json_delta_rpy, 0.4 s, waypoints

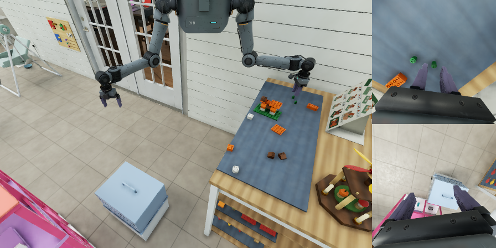R 415 -602 916, 0 0 -100, 0 100 0, 94. L 240 664 925, 0 0 -100, -100 -2 0, 32. Base. Camera 1385 -20 1698, -71 -6 -70, -6 100 -2

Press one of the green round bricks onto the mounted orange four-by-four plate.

{"right": {"position": {"x": 0.3, "y": 0.1, "z": 0.0}}, "left": {"position": {"x": -0.3, "y": 1.5, "z": -4.0}, "rotation": {"roll": 0.2, "pitch": 0.0, "yaw": 0.6}}, "base": {"forward": 0.1, "left": 0.0, "turn_left": 0.0}}
